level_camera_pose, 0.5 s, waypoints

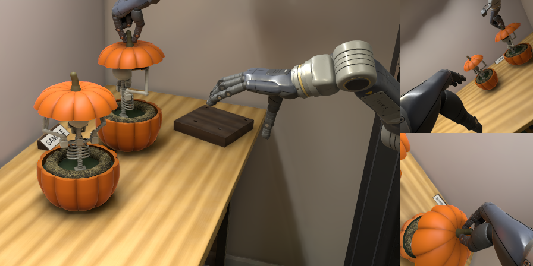R -168 418 1453, 3 96 26, -100 1 7, 3, tips 15 32 124, 16 55 126, 6 45 63, -10 42 56, -22 42 51. L 105 420 976, -40 90 16, 83 43 -35, 96, tips 15 12 123, 21 -106 124, 4 -106 125, -13 -107 122, -28 -104 102. Base. Camera 737, 2 43 90, 100 -6 0
R458605613503596526400501507003t500500500i500500500m500500500r500500500l500500500 L526605494460590516583543465096t500500500i500500500m500500500r500500500l500500500 B500500500

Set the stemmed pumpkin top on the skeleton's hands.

R458606613498597526400496506000t501513497i502487496r499499501l501499500
